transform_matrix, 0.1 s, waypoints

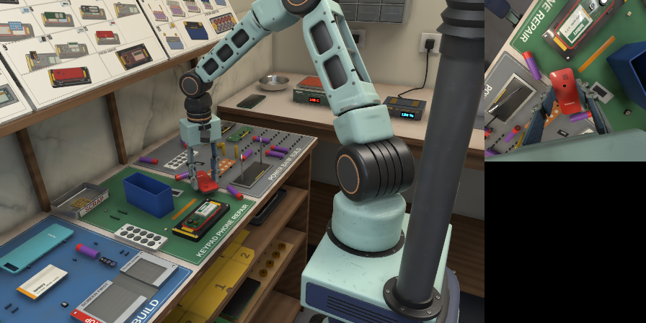R 503 -123 42, 1 1 -100, 52 86 1, 49. Base. Camera -89 671 623, 45 -76 -47, -87 -49 -4
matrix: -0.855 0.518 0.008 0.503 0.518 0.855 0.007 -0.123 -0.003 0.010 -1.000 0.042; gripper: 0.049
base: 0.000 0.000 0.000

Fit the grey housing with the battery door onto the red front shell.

matrix: -0.366 0.931 0.004 0.503 0.931 0.365 0.008 -0.123 0.006 0.007 -1.000 0.053; gripper: 0.040
